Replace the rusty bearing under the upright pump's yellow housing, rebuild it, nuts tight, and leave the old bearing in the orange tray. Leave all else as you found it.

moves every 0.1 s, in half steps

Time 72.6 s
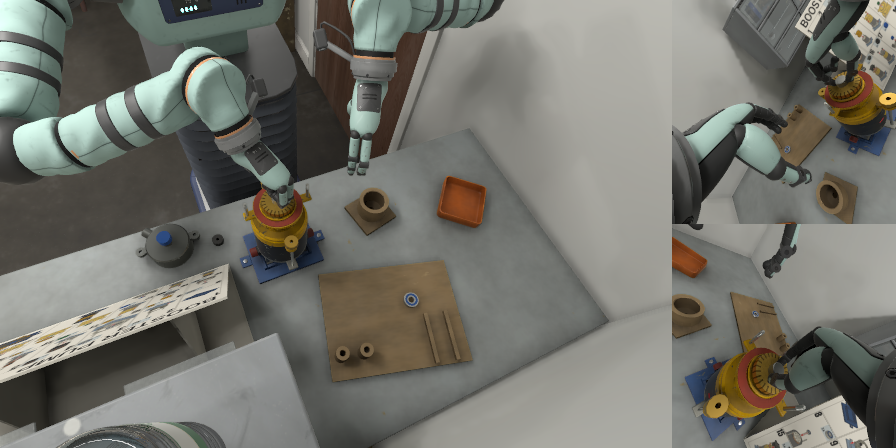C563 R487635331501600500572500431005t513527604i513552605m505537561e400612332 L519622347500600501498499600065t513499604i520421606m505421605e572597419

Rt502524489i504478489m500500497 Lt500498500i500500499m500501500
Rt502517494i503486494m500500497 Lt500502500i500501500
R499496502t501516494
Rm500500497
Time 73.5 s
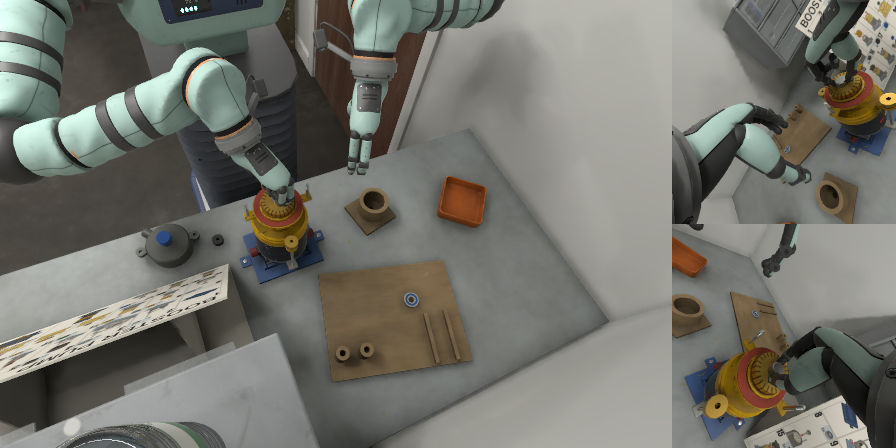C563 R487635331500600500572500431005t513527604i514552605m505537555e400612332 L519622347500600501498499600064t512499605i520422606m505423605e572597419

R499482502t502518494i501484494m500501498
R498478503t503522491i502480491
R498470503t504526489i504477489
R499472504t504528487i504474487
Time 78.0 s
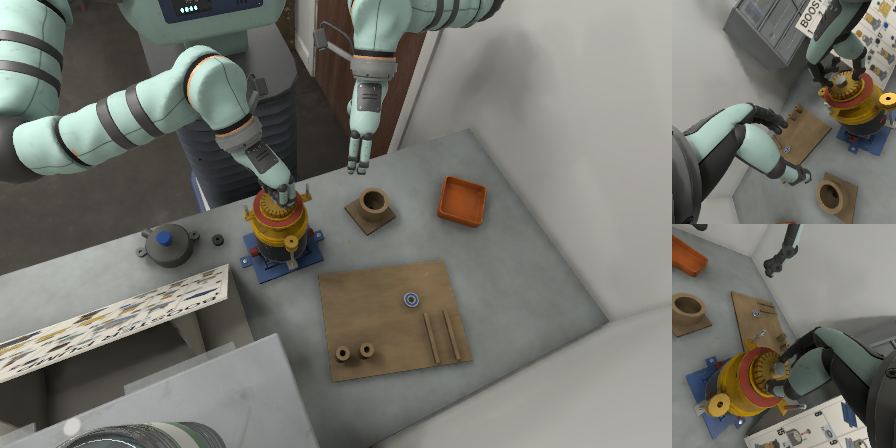C563 R487635331500600500572500431018t512518604i513561605m505537562e400611331 L519622347500600500498499600064t512499605i520422606m505423605e572597419

Rt500504500i500496500
R498498499i500496500
Rt500504500i500495500
hold
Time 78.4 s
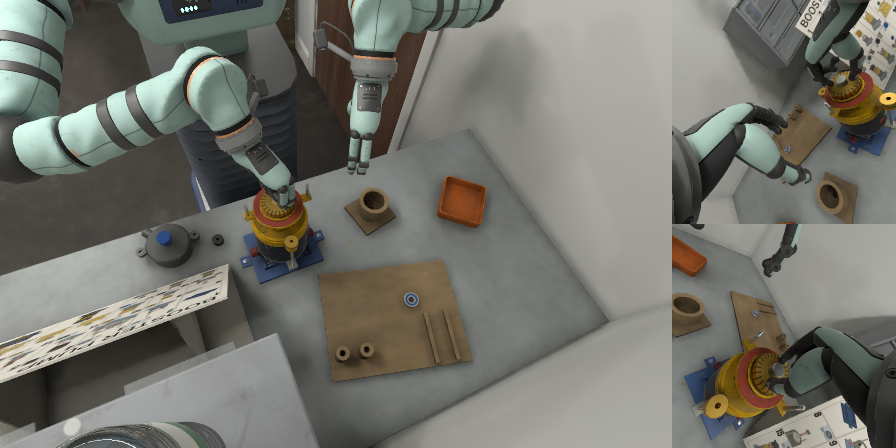C563 R487635331500600500572500431013t512522604i513558605m505537562e400611331 L519622347500600501498499600064t512499605i520422606m505423605e572597419

Rt500503500i500495500
Ri500495500
Rt500503501i500495500
Ri501494500
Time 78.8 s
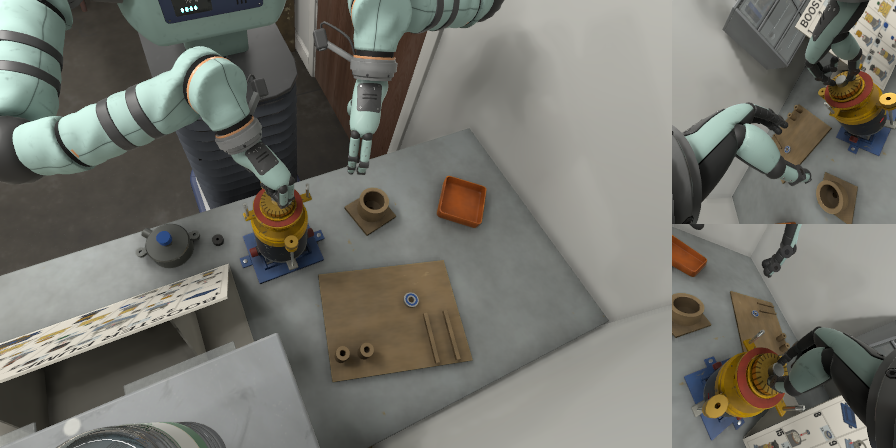C563 R487635331500600499572500431009t512524604i513554606m505537562e400611331 L519622347500600501498499600064t512499605i520422606m505423605e572597419

Rt500498500i501494500
Rt500502499i500497499
Rt502518494i503483493m500500499
Rt504533485i506470484m500500497
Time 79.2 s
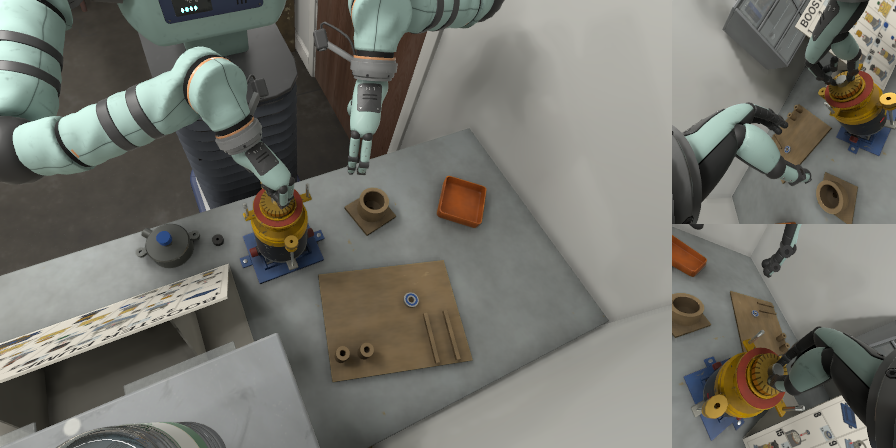C563 R487635331500600500572500431005t512526604i513551605m505537562e400611331 L519622347500600501498499600064t512499605i520422606m505423605e572597419

Rt506541476i509463475
R498494503m500500497
R498488503m500500497
R499484502
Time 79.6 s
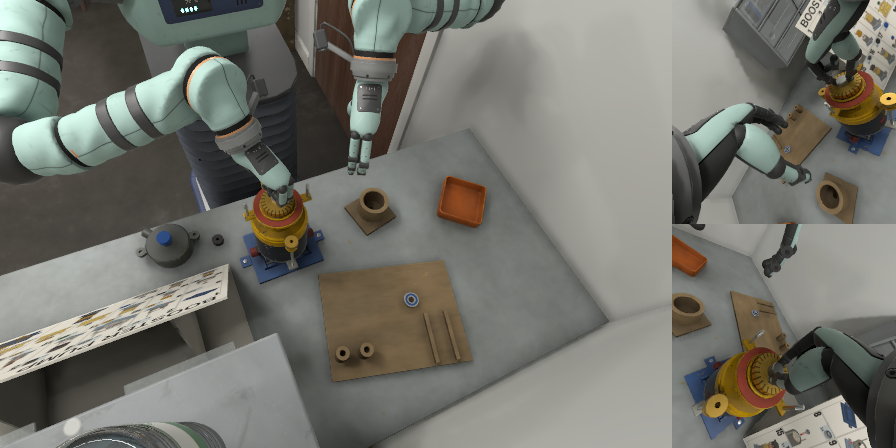C563 R487635331500600500572500431004t512527604i513550605m505537558e400611331 L519622347500600501498499600064t512499605i520422606m505423605e572597419

R499478502m500500497
R498470503
R498476503
R499486502t507538477m500500498
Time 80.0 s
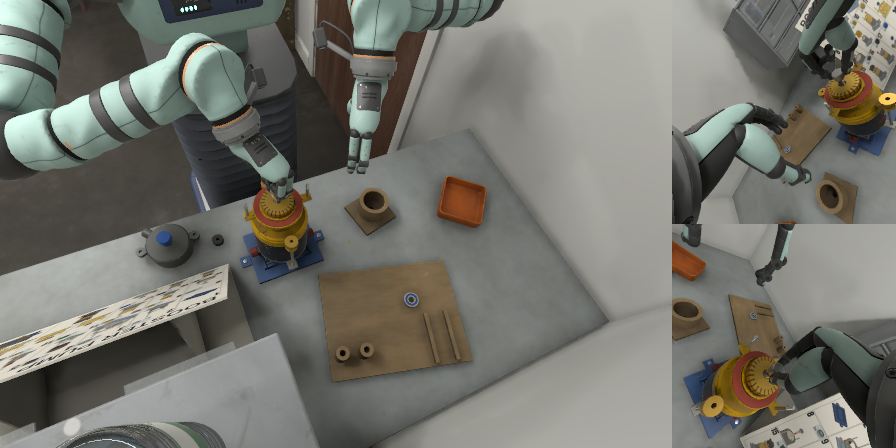C563 R487630331500600499572500431003t512528604i513551605m506537556e400608331 L519622348500600500498500600064t512499605i520422606m505423605e572597419

hold
hold
Rm500501498
R498492503t507535480i508466478
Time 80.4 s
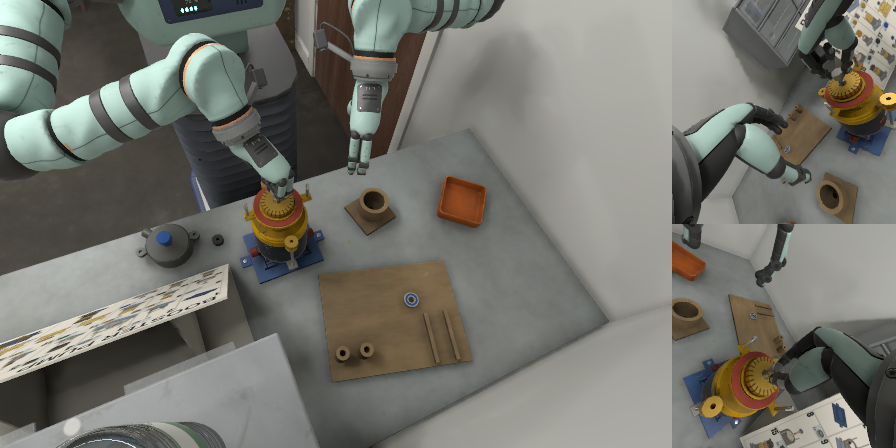C563 R487630331500600500572500431004t512528604i513551605m506538553e401607331 L519622347500600501498499600064t512499605i520422606m505423605e572597419

R493472502t506529486i506471484
R487452500t505525489i505475488 L494498501
R472454496t503522491i504478490 L475504490
R453468492t502520492i504480491 L450510477
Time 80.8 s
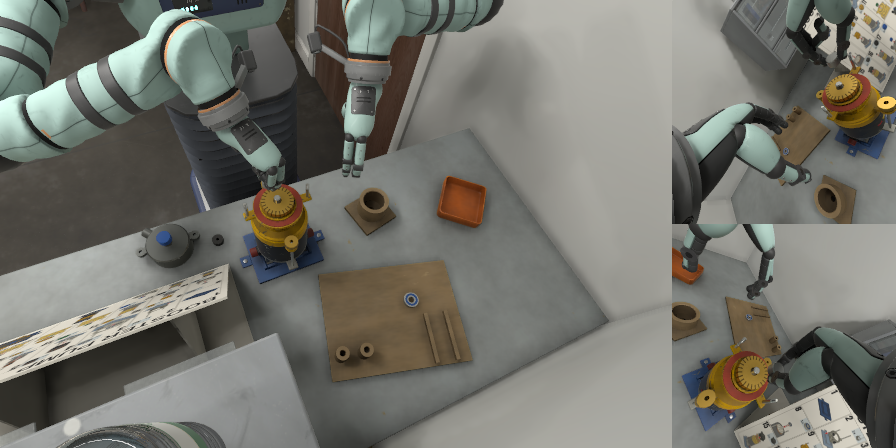C563 R483622330500600499572500431005t514527604i513551605m506538553e398602330 L515623346500600500498500600064t512499605i520422606m505423605e571598417

R433494489t501519493i503481492e438510502 L427514464
R419520488t501517494i503482493 L415518457
R414540487i503483493 L409520455
R417552487t501516495i503484494 L411522459
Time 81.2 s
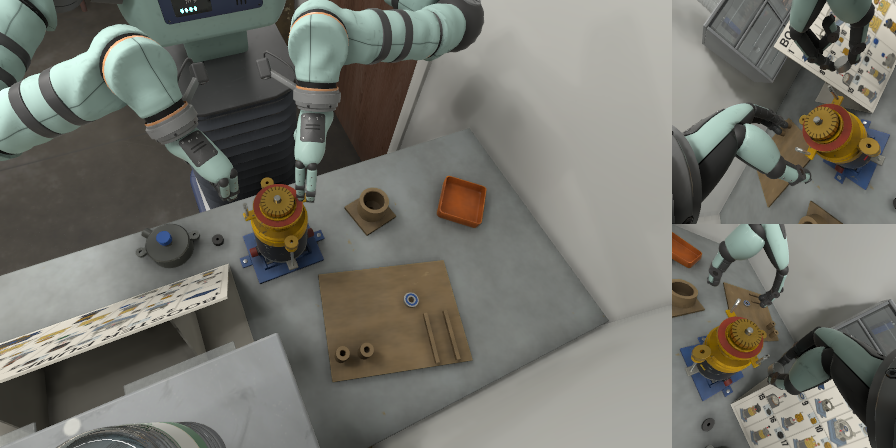C563 R466628327500600500573499431005t513527604i513551605m506538553e381606332 L497628336500600501498499600064t512499605i520422606m505423605e559600401

R420558489 L427526467
R422562490t502515495i503485494e415544545 L447532477
R426564491e418542551 L473536489497500500500e474538488
R429564491e424534553 L493534500
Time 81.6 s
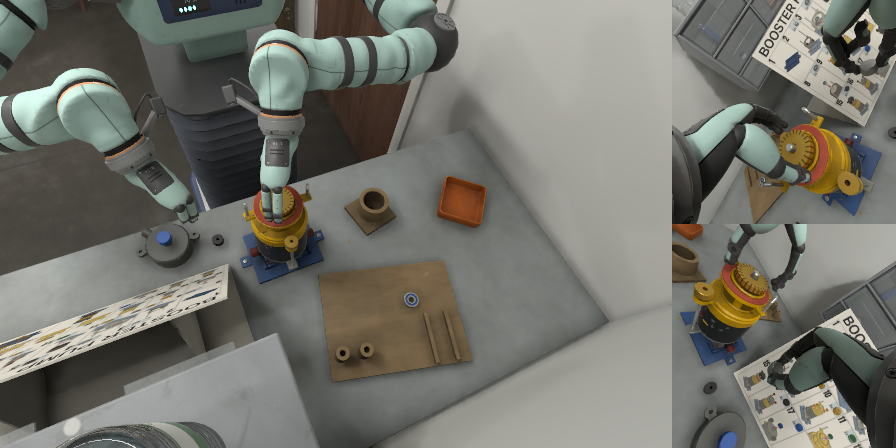C563 R448643324500600500573500431005t513527604i514551605m506538553e361615341 L487636331501600500498500600064t512499605i520422606m505423605e550604393

R429566491t501515495 L502522504
R427566489i501485495
R427566489
R427566489
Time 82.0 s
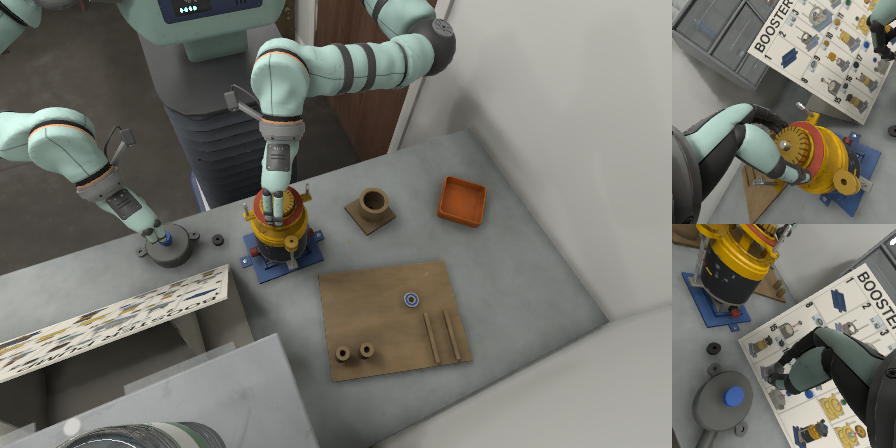C563 R432658321500600500573500431005t513527604i513551605m506538553e345618355 L487638331500600500498500600064t512499605i520422606m505423605e550607393

R427566489
R427566489
R429566488
R430566489
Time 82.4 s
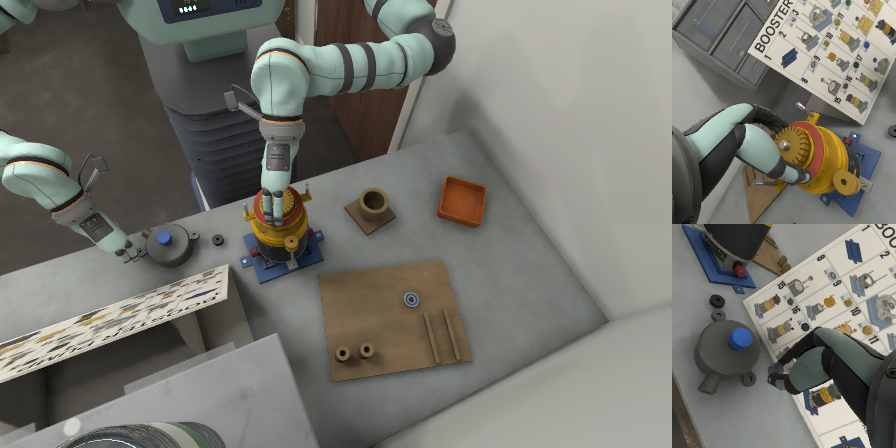C563 R416674318500600500573500431005t513527604i513551606m506538553e335617366 L487638331500600500498500600064t512499605i520422606m505423605e550607394

R442564493500500500500e483512535
R456560494
R477544497
R493528502 L502498501
